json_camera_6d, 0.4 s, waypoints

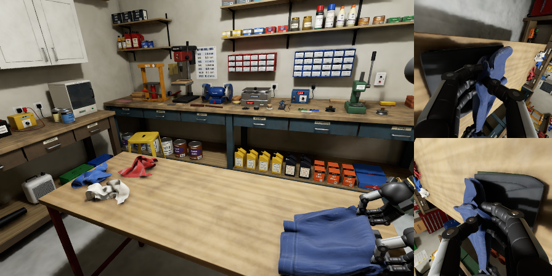R 496 240 685, -56 64 53, 74 67 -4, 2, tips 0 -6 143, 23 5 145, 0 14 148, -23 4 144. L 420 304 526, -55 63 54, -74 -68 4, 3, tips 0 6 143, 23 -7 145, 0 -14 147, -23 -8 145. Base. Camera 1463, -5 -93 -37
{"right": {"position": [0.496, 0.240, 0.685], "rotation": [0.377, -0.369, 0.850, 0.742, 0.670, -0.038], "gripper": 0.002, "thumb": [0.000, -0.006, 0.143], "index": [0.023, 0.005, 0.145], "middle": [0.000, 0.014, 0.148], "ring": [-0.023, 0.004, 0.144]}, "left": {"position": [0.420, 0.304, 0.526], "rotation": [-0.391, 0.375, -0.841, -0.736, -0.676, 0.041], "gripper": 0.003, "thumb": [0.000, 0.006, 0.143], "index": [0.023, -0.007, 0.145], "middle": [0.000, -0.014, 0.147], "ring": [-0.023, -0.008, 0.145]}, "base": [0.000, 0.000, 0.000]}

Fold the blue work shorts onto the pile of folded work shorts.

{"right": {"position": [0.521, 0.262, 0.682], "rotation": [0.371, -0.365, 0.854, 0.773, 0.631, -0.067], "gripper": 0.000, "thumb": [0.000, 0.006, 0.137], "index": [0.023, 0.002, 0.143], "middle": [0.000, 0.001, 0.143], "ring": [-0.023, 0.001, 0.143]}, "left": {"position": [0.445, 0.326, 0.521], "rotation": [-0.393, 0.363, -0.845, -0.758, -0.648, 0.074], "gripper": 0.000, "thumb": [0.000, -0.005, 0.137], "index": [0.023, -0.003, 0.143], "middle": [0.000, -0.004, 0.143], "ring": [-0.023, -0.004, 0.143]}, "base": [0.000, 0.000, 0.000]}
